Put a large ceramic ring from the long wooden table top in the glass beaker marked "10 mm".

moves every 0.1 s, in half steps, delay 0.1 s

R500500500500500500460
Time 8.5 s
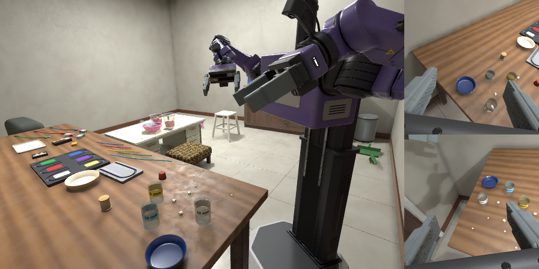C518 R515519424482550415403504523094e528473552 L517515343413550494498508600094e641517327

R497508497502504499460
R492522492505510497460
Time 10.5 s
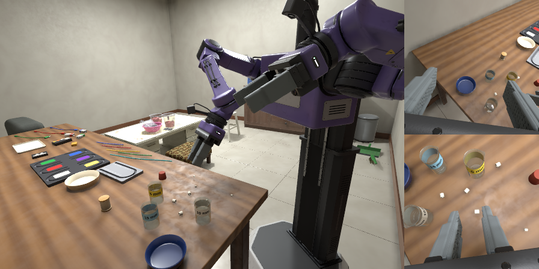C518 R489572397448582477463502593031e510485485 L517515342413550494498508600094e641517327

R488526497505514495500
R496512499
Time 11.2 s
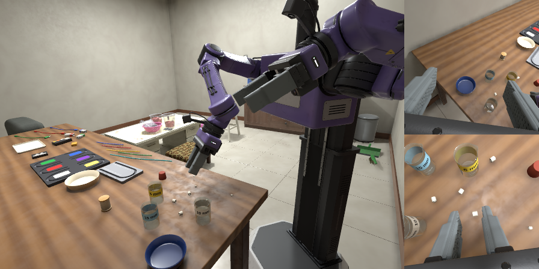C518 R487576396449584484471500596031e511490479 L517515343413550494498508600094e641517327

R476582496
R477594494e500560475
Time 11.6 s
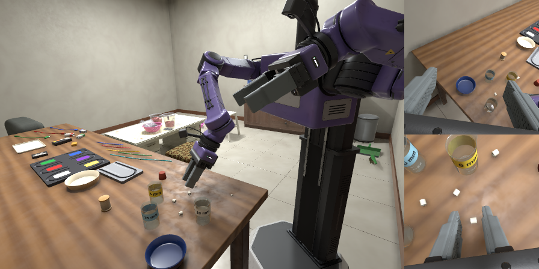C518 R483590396449584485471500596031e511498476 L517515343413550494498508600094e641517327

R496532499
R498514500500500500500
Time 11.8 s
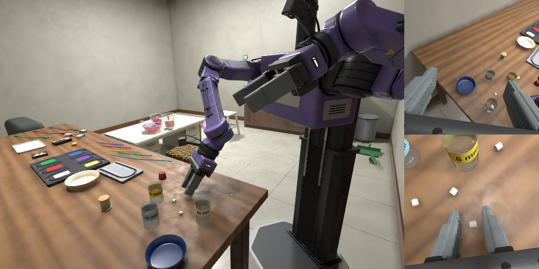C518 R483595395448584484470500596031e511503474 L517515342413550494498508600094e641517327

R500504502
hold
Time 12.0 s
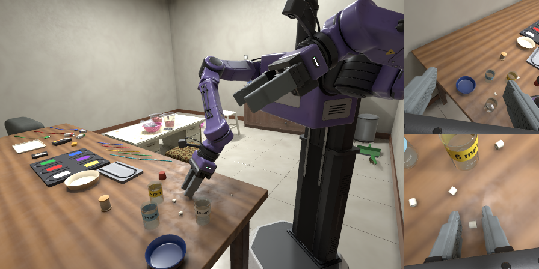C518 R482596395448584484471500596031e511503474 L517515343413550494498508600094e641517327

hold
R500498500500500500476
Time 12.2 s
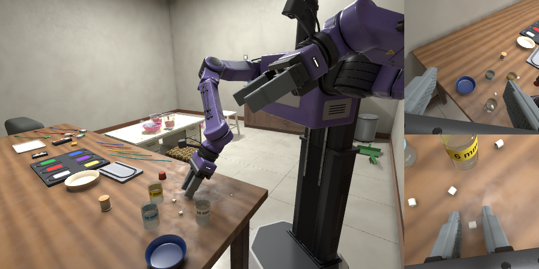C518 R482596395448584484471500596031e511503474 L517515343413550494498508600094e641517327

hold
hold
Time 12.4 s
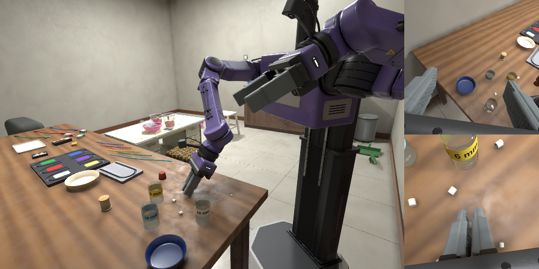C518 R482596395448584484471500596010e511503474 L517515343413550494498508600094e641517327

hold
R500498500500498500500
R500484498500492500500
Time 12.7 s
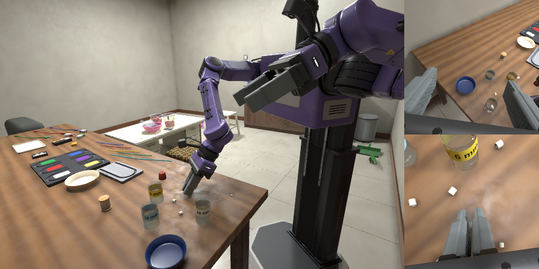C518 R482596395448584484471500596010e511503474 L517515342413550494498508600094e641517327

R503466497500484502500
R507440487498472501500
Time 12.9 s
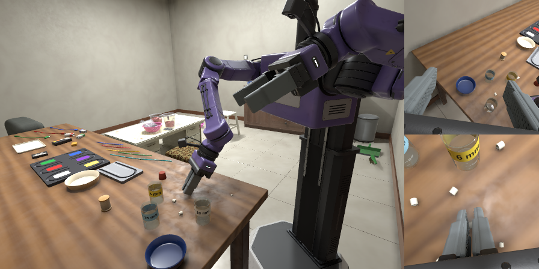C518 R482594395449584483468500595010e511503474 L517515342413550494498508600094e641517327

R514422475498460501500
R522416458498454501500
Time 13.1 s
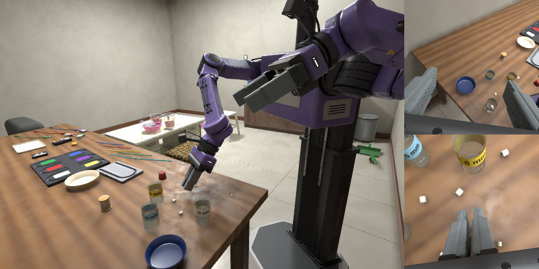C518 R483589394450584478460500592010e510500476 L517515342413550494498508600094e641517327

R530424443500452502500
R539442429500452502500
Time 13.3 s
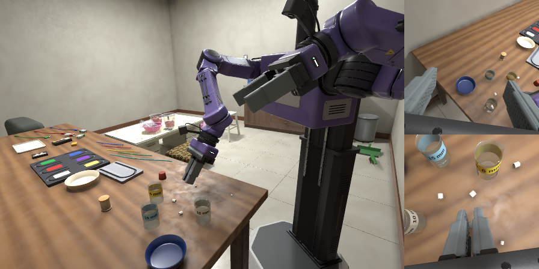C518 R486580389454583469445500584010e510494480 L517515343413550494498508600094e641517327

R544460418498454501500 L500500500
R546480416498456501500
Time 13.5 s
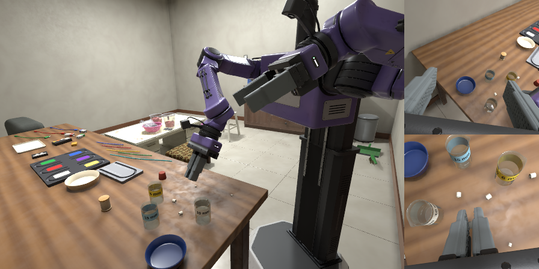C518 R489576382458583463434500575010e511494478 L517515343413550494498508600094e641517327

R543492422498460501500
R535500438498468501500
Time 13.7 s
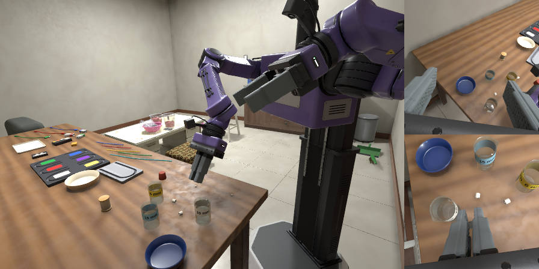C518 R492575377461583459427500568010e511495477 L517515343413550494498508600094e641517327

R524502458498478501500
R513502478498488501500
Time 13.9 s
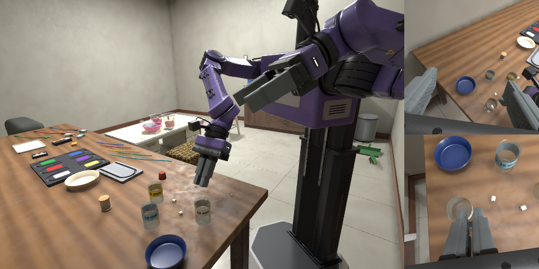C518 R495575372465582455421500561010e512497474 L517515343413550494498508600094e641517327

R506500491
hold
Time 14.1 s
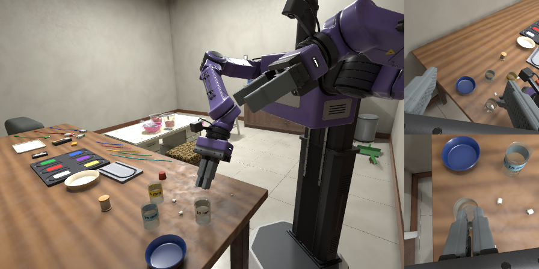C518 R497576370466582454419500558010e513498473 L517515343413550494498508600094e641517327

hold
hold
R492508480
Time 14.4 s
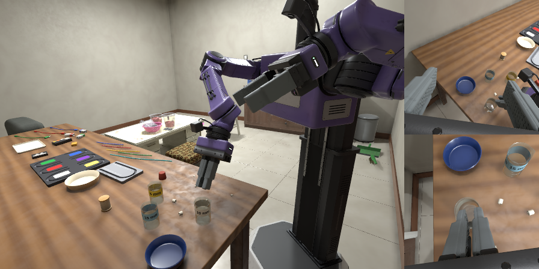C518 R497575370466582453419500558010e513498473 L517515343413550494498508600094e641517327

R488516462
R487530458
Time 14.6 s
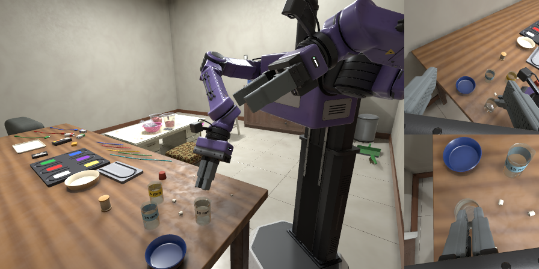C518 R496576368466582454419500558010e513498472 L517515343413550494498508600094e641517327

R490536471
R495528486
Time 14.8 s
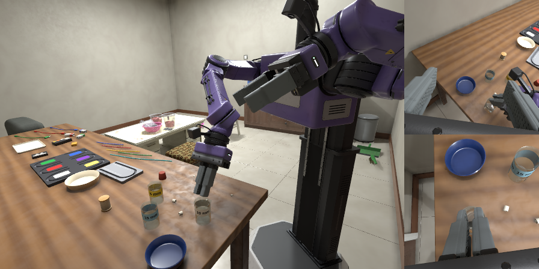C518 R495580364467582454419500558010e515503467 L517515342413550494498508600094e641517327

hold
R500504500
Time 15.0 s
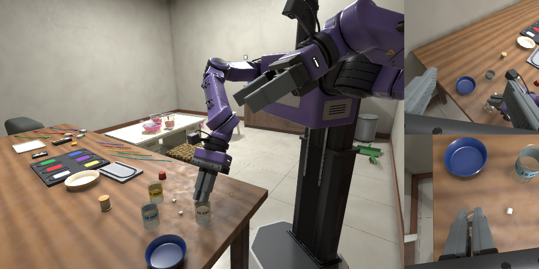C518 R494581363466582454419500558010e516505467 L517515343413550494498508600094e641517327

hold
hold
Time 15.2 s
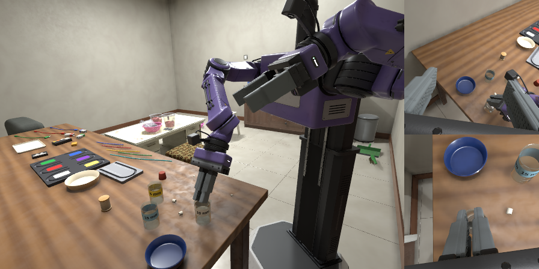C518 R494581363466582453419500558010e516505467 L517515343413550494498508600094e641517327

R500500500500500500510
R500500500500500500504
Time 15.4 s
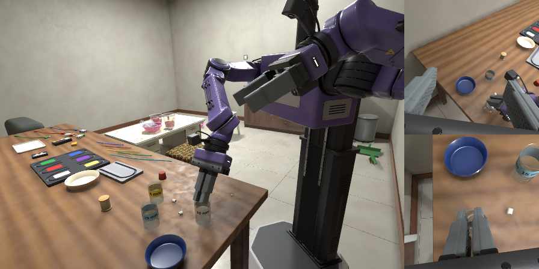C518 R494582363466582453419500558013e516505467 L517515343413550494498508600094e641517327

R500496502
R501480502
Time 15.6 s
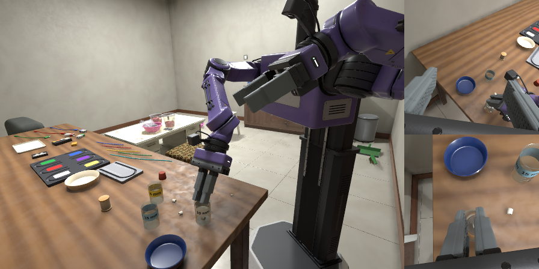C518 R494582363466582453419500558014e516505467 L517515343413550494498508600094e641517327

R504458507
R512430517
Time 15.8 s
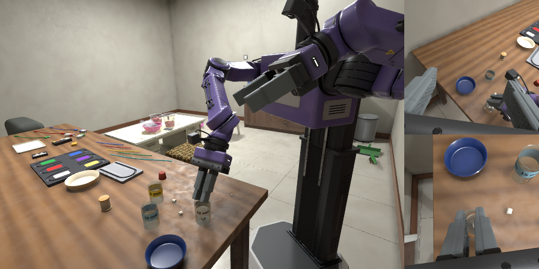C518 R495579363466582453419500558014e515503467 L517515343413550494498508600094e641517327

R522412530e490430535
R531404544e489418547
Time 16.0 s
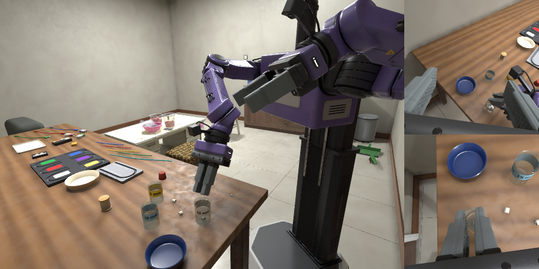C518 R496572365466582453419500558014e514498470 L517515342413550494498508600094e641517327

R537408552e492418553
R537424552e494432550
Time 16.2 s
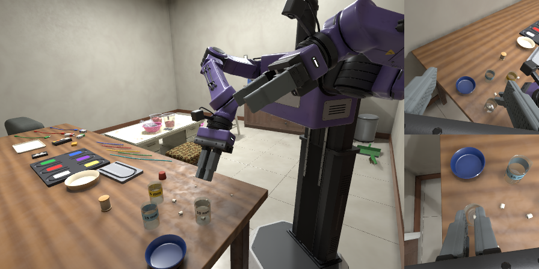C518 R498566368466582453419500558014e514494472 L517515343413550494498508600094e641517327

R531446544e497450540
R520470527e498472524
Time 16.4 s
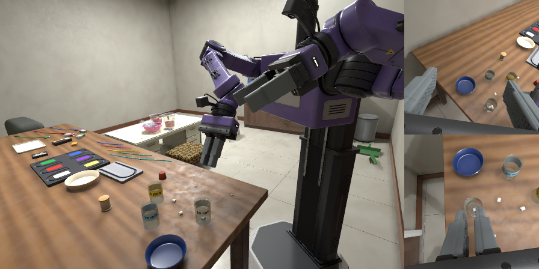C518 R502558374466581453419500558014e513485478 L517515343413550494498508600094e641517327

Re499488512
hold
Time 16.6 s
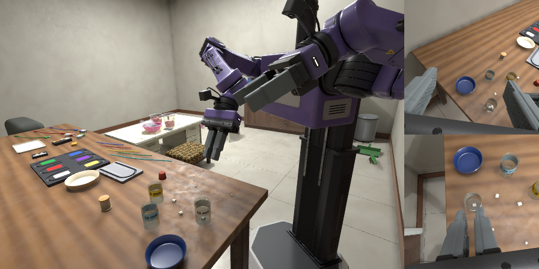C518 R503557375466582453419500558014e513484480 L517515343413550494498508600094e641517327

hold
hold
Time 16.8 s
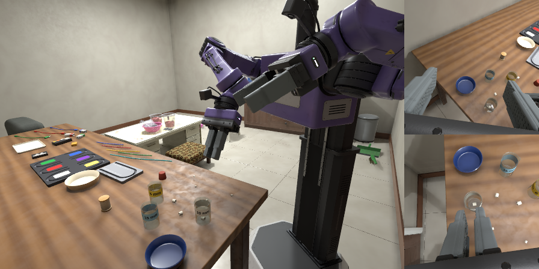C518 R503557375466582453419500558014e513484480 L517515343413550494498508600094e641517327

hold
hold
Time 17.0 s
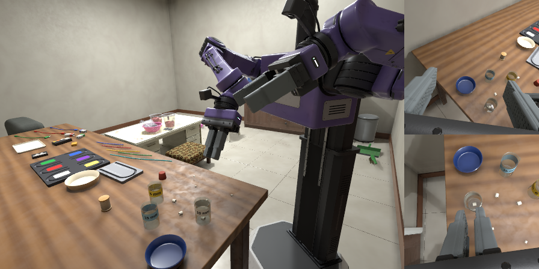C518 R503557375466582453419500558014e513484480 L517515343413550494498508600094e641517327

hold
hold
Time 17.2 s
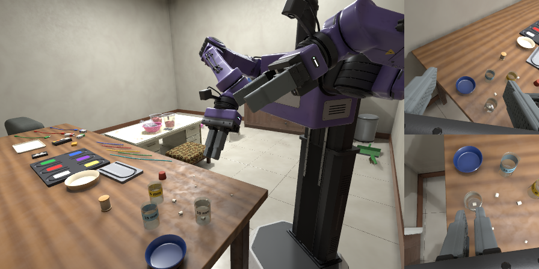C518 R503557375466582453419500558014e513484480 L517515343413550494498508600094e641517327

hold
hold
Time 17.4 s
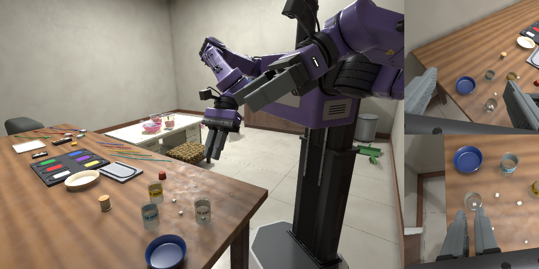C518 R503557375466582453419500558014e513484480 L517515343413550494498508600094e641517327

done
